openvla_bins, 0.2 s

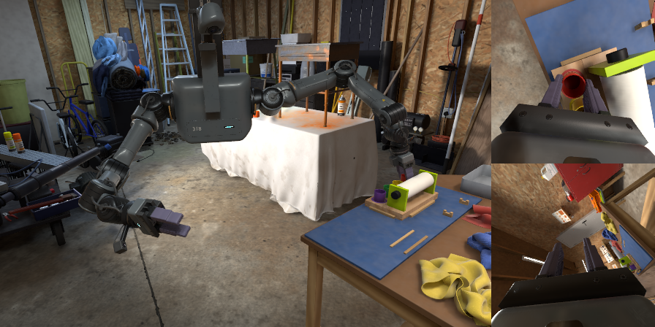R -156 146 742, 91 11 -40, 21 71 68, 40. L 670 58 1304, 37 85 36, 12 34 -93, 41. Base. Camera 613, -4 -94 -35

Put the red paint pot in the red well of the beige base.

128 128 128 128 128 128 108 128 136 131 128 128 128 83 128 128 128
